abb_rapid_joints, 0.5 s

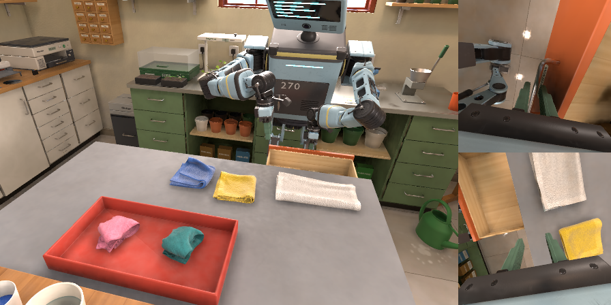R joints 97 30 -66 97 81 -97 -27, 517 -112 976, 3 18 -98, 100 0 3, 44. L joints 95 8 -138 136 -148 84 55, 186 95 729, 21 0 -98, 98 0 21, 19. Torso joints 435. Base. Camera 1545 -48 1476, -84 -18 -50, -22 97 2
T_ROB_R: MoveAbsJ [97.5,30.5,-66.3,97.4,81.1,-96.8,-27.4], vmax, fine, tool0;
T_ROB_R: g_MoveTo 43.7;
T_ROB_L: MoveAbsJ [94.6,8.4,-137.7,135.8,-148.3,83.9,55.0], vmax, fine, tool0;
T_ROB_L: g_MoveTo 19.0;
Set_torso [434.9];
Set_base [0.0,0.0,0.0];

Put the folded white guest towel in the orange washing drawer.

T_ROB_L: MoveAbsJ [96.5,9.9,-135.9,137.1,-144.9,81.3,53.1], vmax, fine, tool0;
Set_base [0.1,0.0,0.0];
